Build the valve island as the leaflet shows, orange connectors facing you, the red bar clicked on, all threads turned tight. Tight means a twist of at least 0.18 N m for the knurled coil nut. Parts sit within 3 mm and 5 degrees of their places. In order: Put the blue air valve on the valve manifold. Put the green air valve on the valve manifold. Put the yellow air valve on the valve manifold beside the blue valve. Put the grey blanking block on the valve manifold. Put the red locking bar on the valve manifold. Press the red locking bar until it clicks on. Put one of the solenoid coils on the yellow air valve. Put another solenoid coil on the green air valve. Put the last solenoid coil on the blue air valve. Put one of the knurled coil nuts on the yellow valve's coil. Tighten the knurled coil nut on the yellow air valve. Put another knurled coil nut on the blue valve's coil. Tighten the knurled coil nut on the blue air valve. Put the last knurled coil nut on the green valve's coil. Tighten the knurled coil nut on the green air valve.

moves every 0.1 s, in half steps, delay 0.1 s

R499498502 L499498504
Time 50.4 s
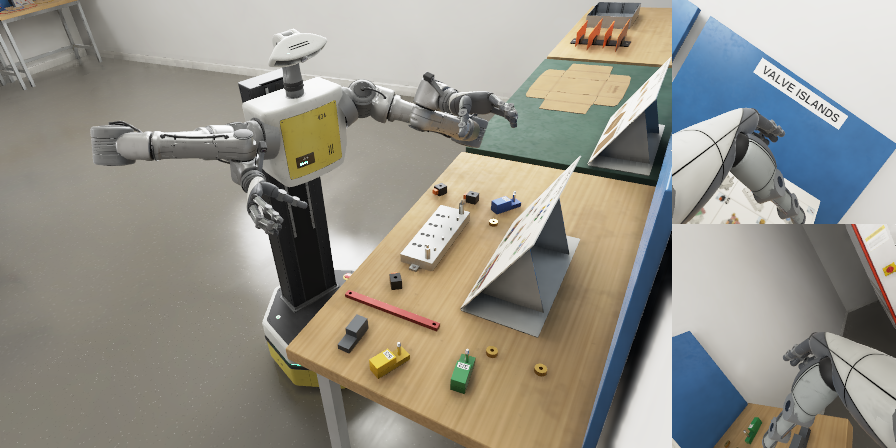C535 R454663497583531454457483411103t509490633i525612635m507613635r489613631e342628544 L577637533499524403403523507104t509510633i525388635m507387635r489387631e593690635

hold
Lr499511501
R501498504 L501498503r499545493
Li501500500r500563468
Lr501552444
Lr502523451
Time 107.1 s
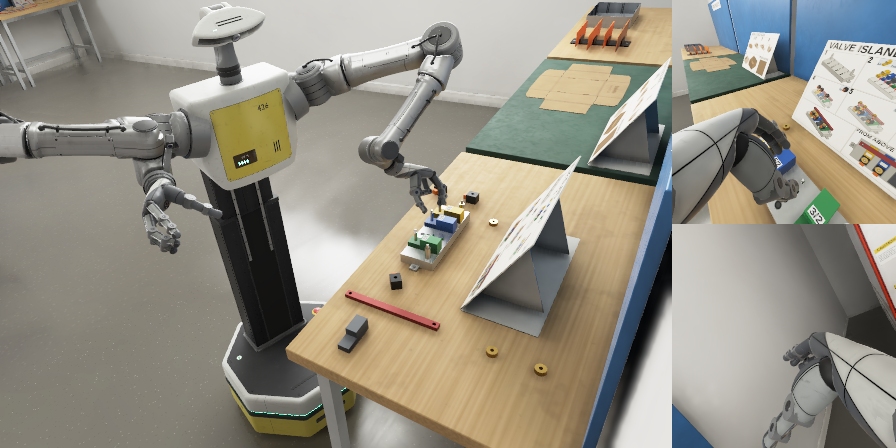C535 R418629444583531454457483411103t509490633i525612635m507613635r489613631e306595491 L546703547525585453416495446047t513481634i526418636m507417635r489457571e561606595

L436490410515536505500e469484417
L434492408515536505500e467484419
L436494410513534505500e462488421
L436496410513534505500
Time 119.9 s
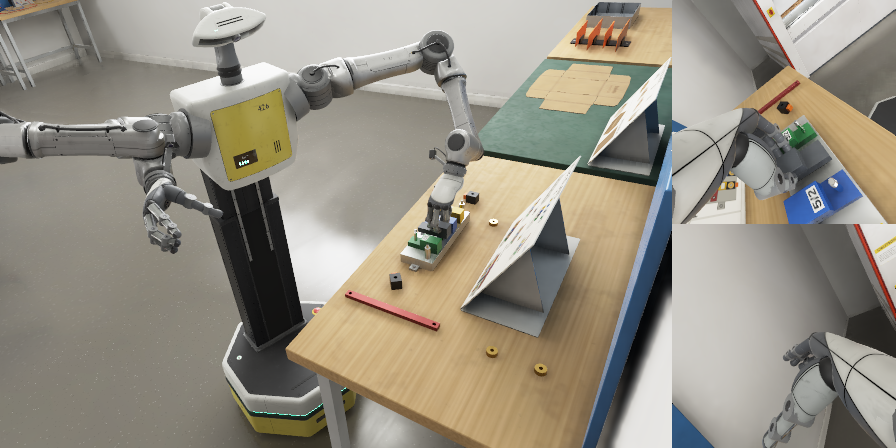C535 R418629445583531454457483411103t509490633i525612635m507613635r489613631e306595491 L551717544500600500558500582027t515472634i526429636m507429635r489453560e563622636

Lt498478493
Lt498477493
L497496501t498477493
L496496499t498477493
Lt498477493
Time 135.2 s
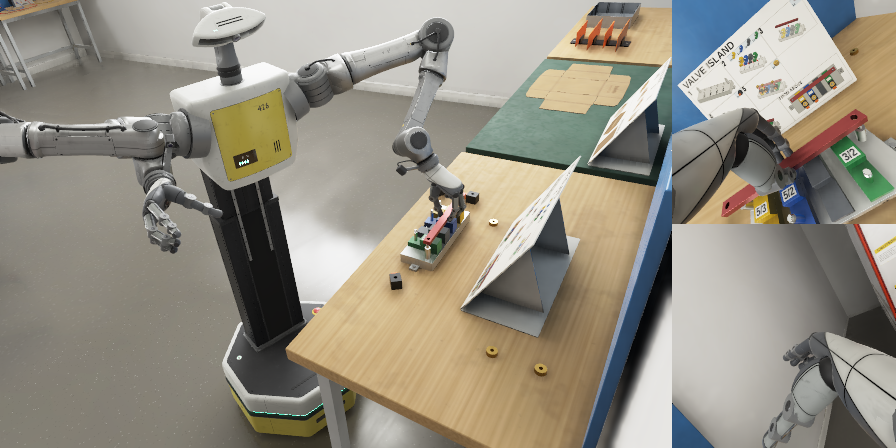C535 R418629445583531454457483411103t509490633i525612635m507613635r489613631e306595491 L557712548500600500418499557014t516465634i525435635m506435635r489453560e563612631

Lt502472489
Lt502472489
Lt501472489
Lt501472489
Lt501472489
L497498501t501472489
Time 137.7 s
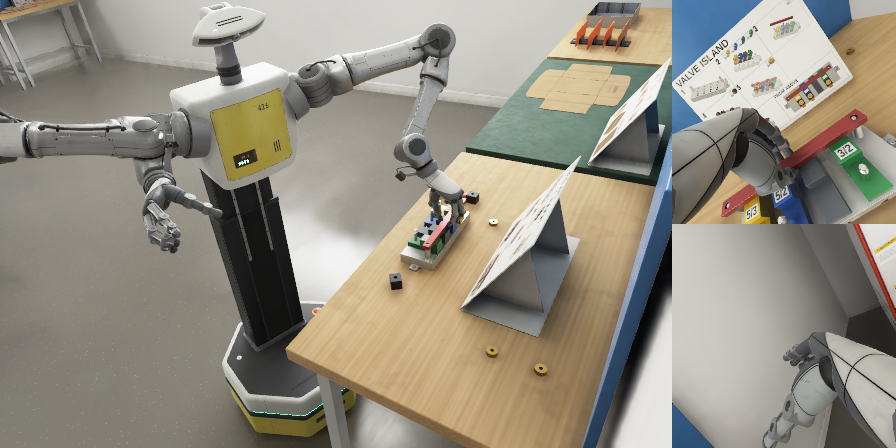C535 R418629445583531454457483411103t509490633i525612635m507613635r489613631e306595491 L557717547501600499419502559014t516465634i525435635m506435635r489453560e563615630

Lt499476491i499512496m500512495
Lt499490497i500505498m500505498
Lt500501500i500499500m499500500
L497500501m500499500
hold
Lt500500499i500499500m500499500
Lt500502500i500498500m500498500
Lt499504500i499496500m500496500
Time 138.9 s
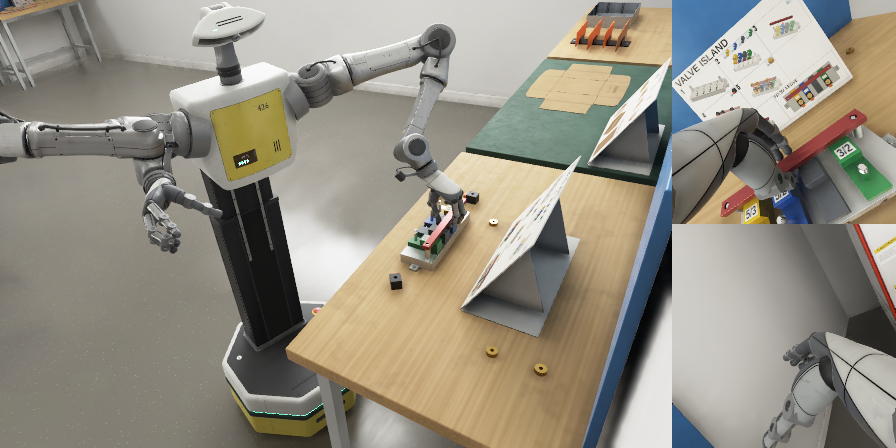C535 R418629445583531454457483411103t509490633i525612635m507613635r489613631e306595491 L556717547501600499419502559026t515471634i525429636m506429636r489454563e563615630

Lr500501506
Lt500500501r500500504
hold
hold
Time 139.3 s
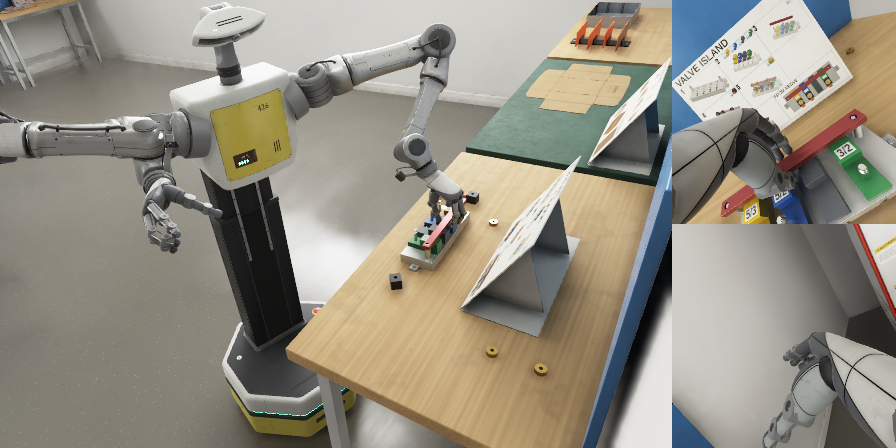C535 R418629445583531454457483411103t509490633i525612635m507613635r489613631e306595491 L556717547501600499419502559026t515470634i525428636m507429636r489456570e563615630

L499486504500498500500r500500501
L500472506502496501500t500498500i500502500m500502500
L500472506t501495500i500505500m500505500
Lt501494500i500506500m500506500
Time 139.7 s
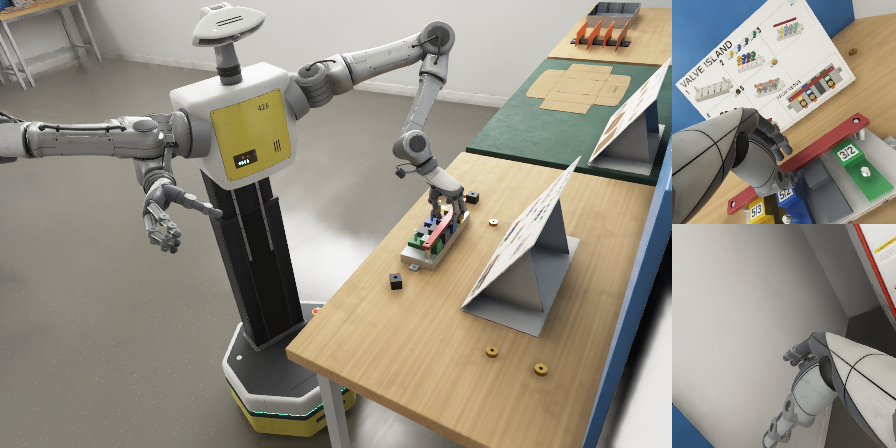C535 R418629445583531454457483411103t509490633i525612635m507613635r489613631e306595491 L557713548501600499418501558024t515469635i525430636m507430636r489456571e563614631

Lt501494500i500506500m500506500
Lt501495500i500506500m500506500
L499504502t501495500i500506500m500506500
L499510502t501495500i500506500m500506500
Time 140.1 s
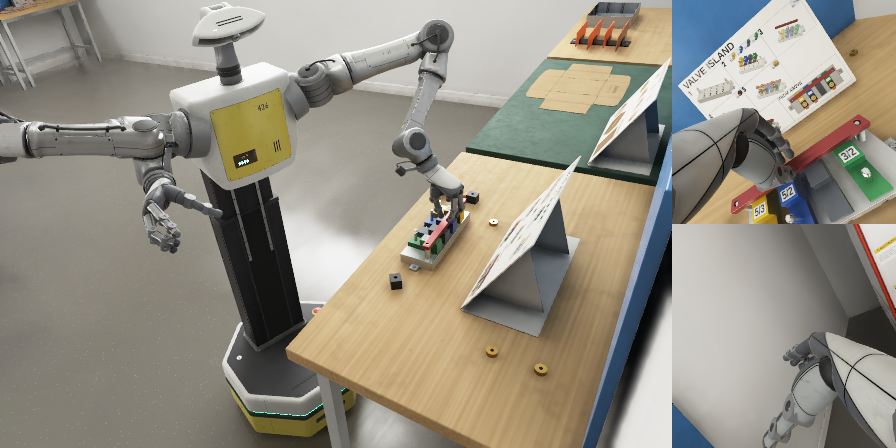C535 R418629445583531454457483411103t509490633i525612635m507613635r489613631e306595491 L557713548501600500418501558007t517461635i525438636m507439636r489456571e563613632

L499514502t501495500i500506500m500506500
L497514501t501495500i500505500
L495518502t500497499i500502499m500502499
L495522502t502480493i498510496m499510495r500500498
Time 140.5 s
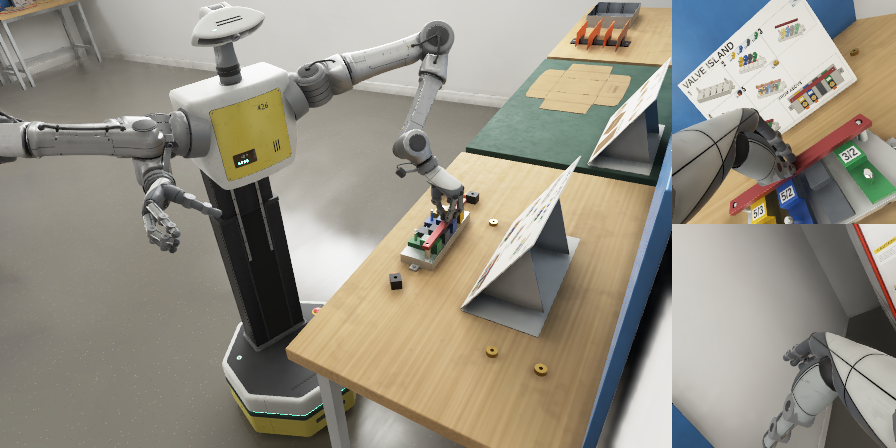C535 R417629445583531454457483411103t509490633i525612635m507613635r489613631e306595491 L557714548502600499418502558000t517458635i525444636m507443636r489456571e563614631

L497524503t502485495i498508497m499508497r500500497
Lt501488496m500504499r500500497
L497514503t501487495m500502499r500500498e501500490
L497504503t502485495r500500498
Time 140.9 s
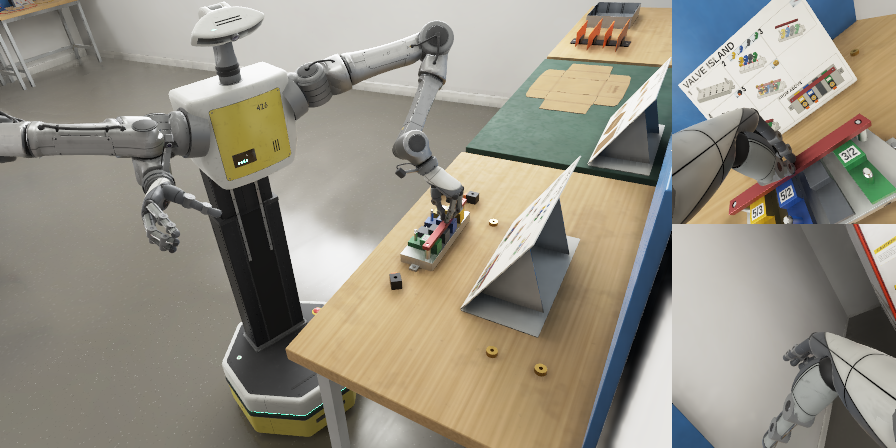C535 R417629445583531454457483411103t509490633i525612635m507613635r489613631e306594491 L557714548502600499418502557000t517457635i525444636m506449634r489456568e563614631

L497494503t502485494i498509496m500503498
L497484503t502484494m500504498
L497484503t502484494i498508497
L497490503t502484494m499505498r500499499
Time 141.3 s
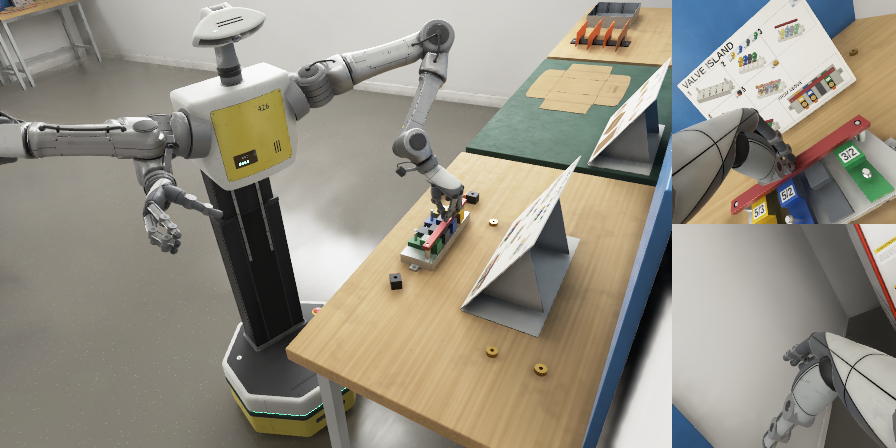C535 R418629444583531454457483411103t509490633i525612635m507613635r489613631e306595491 L557712548501600500418501558000t518454634i525445635m507448634r489456567e563612632

Lt502483493i498510496m499506497
Lt502482493
L500498500t502481492i497511495m500506496
L499484502t502480491m500507496r500500499
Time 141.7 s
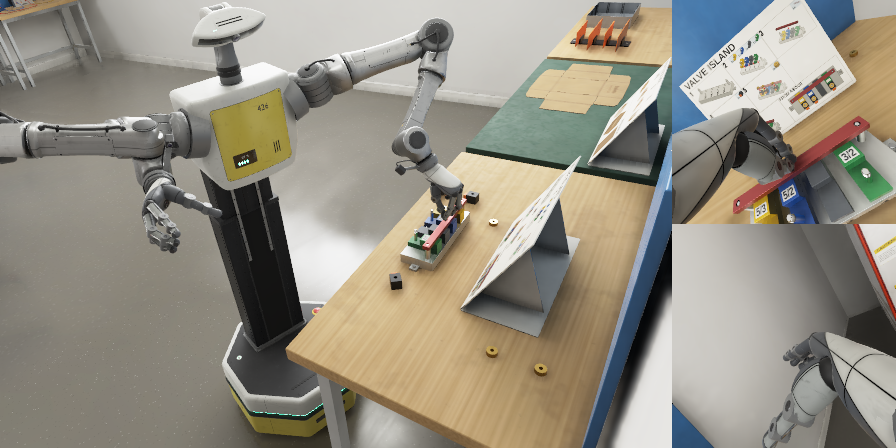C535 R418629445583531454457483411103t509490633i525612635m507613635r489613631e306595491 L557712548501600500418501558000t518453634i526446635m506449634r489455566e562612632

L499464502t501484493i497509496m499505497r500499497
L510448497t502492496i499502498m499499499r500500499
L524442491503500499500t498510500i501488501m499483502r500501503
L554460497508504496500t496526501i501478501m500473503r500502507
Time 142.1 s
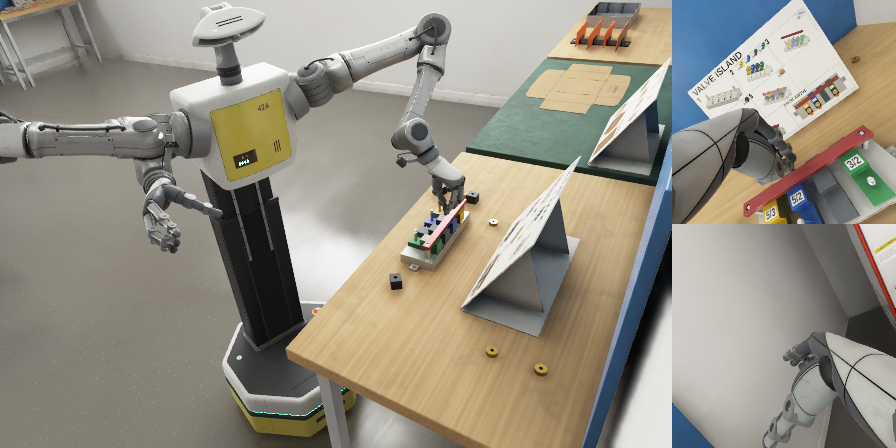C535 R418629445583531454457483411103t509490633i525612635m507613635r489613631e306595491 L558704547501600500418501558000t518453633i526443635m506448633r489455564e561609635

L582486509511508493500t495528501i501477501m500478502r500501506
L581506543514512490500i499484499m500484500
L556510576515514486500i499493499
L526510602517516482500
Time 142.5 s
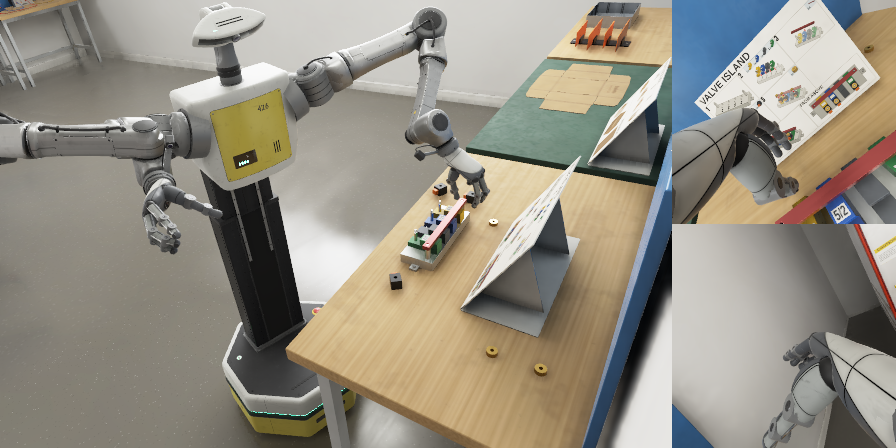C535 R418629444583531454457483411103t509490633i525612635m507613635r489613631e306595491 L573702552506599508422499563044t514480634i527419636m506420635r489456571e559606640

L504512611517516482500t500500501i499500500
L489514611519516483500
L482516608519516483500t500499500
L476518606517516482500
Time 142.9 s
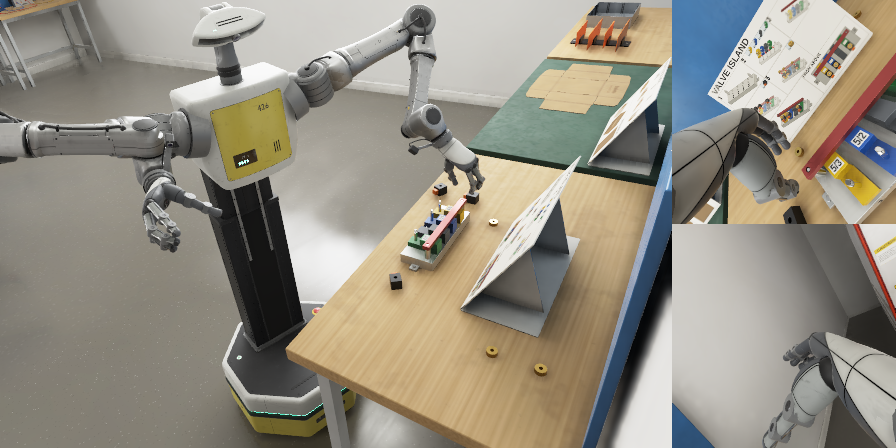C535 R418629445583531454457483411103t509490633i525612635m507613635r489613631e305595491 L574704575520596519430501572046t513481634i525418635m506418635r489456571e553606656

L470518606516516484500
L465520607516516484500
L464524606517516482500
L462530599515518480500e478486522
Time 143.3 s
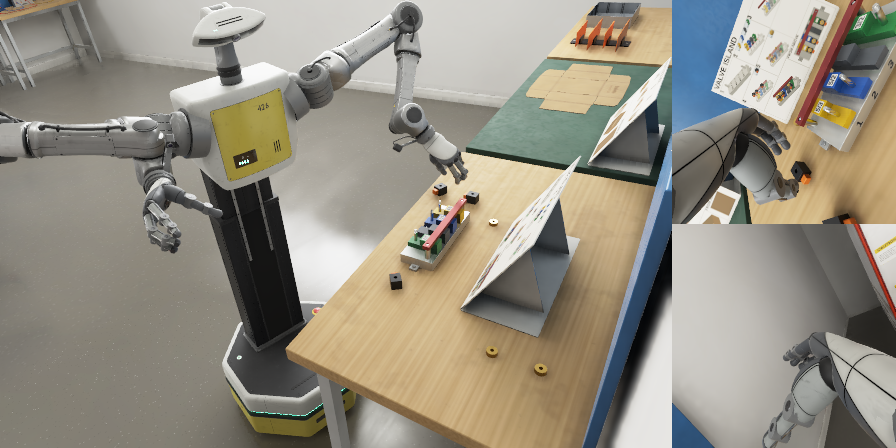C535 R418629445583531454457483411103t509490633i525612635m507613635r489613631e306595491 L569708597535590526439500580046t514480634i525419635m506418635r489456571e544605670

L462534591516518478500e494492504
L470536568515516482500e509506492
L482532540511512487500
L492520516504506493500
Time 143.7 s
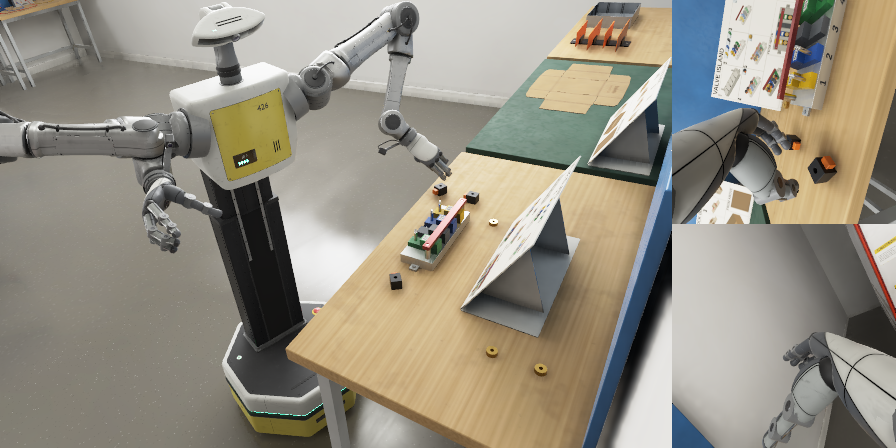C535 R418629445583531454457483411103t509490633i525612635m507613635r489613631e306595491 L563715614551581529450500586046t514480634i525419635m506418635r489456571e542604673

L496508507
hold
L497498501
hold
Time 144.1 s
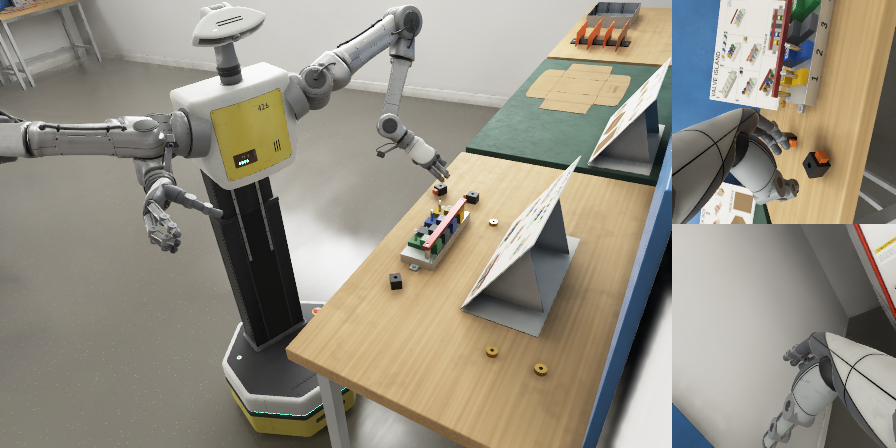C535 R418629445583531454457483411103t509490633i525612635m507613635r489613631e306595491 L562717615553580530451500587046t514480634i525419635m506418635r489456571e543606672

hold
L503514503
L507534504
L508552507503502499500
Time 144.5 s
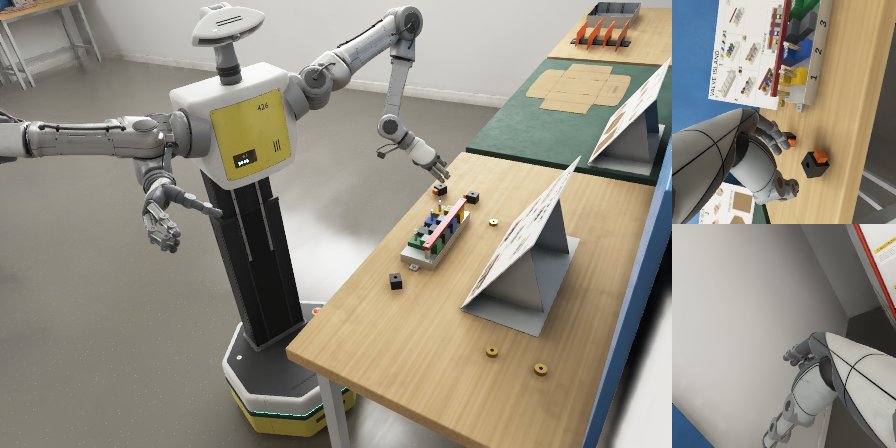C535 R418629445583531454457483411103t509490633i525612635m507613635r489613631e306595491 L563719615553580530451500587046t514480634i525419635m506418635r489456571e544607671

L510558508
L508550507
L507536504e514530490
L501518503
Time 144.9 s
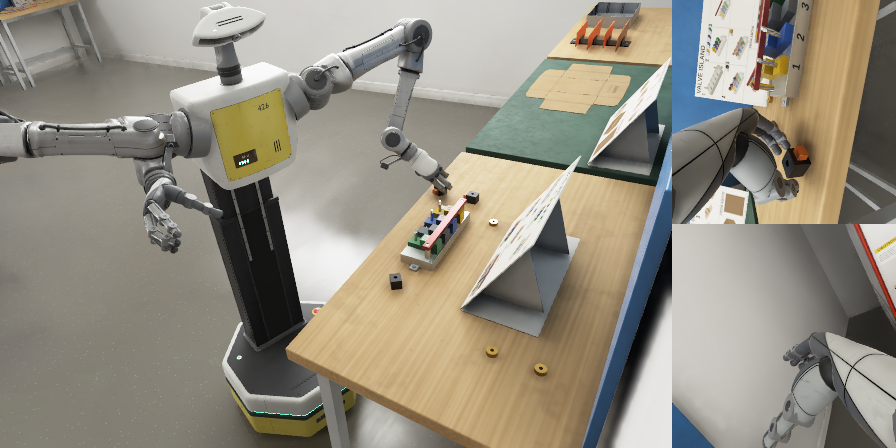C535 R418629445583531454457483411103t509490633i525612635m507613635r489613631e306595491 L566730616553579530452499588046t514480634i525419635m506418635r489456571e551616665

L497506503
hold
Lt500499500i500502500m501501500
Lt501496500i500505500m501505500
Lt501492500i500508500m500508500
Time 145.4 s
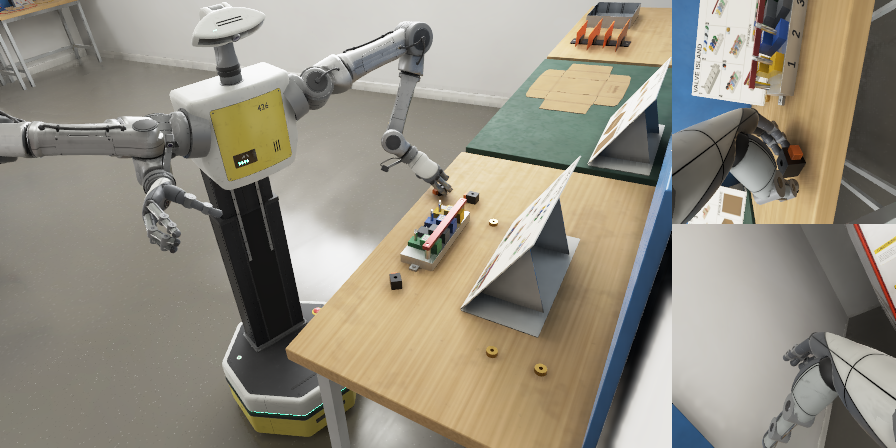C535 R418629445583531454457483411103t509490633i525612635m507613635r489613631e306595491 L565731617553579530452499588046t514480634i525419635m507418635r489456571e551617665

Lt502490500i500510500m500510500
Lt501491500i500505500m500505500
Lt500498500i500505500m500505500
Lt500494499i500505499m500503499
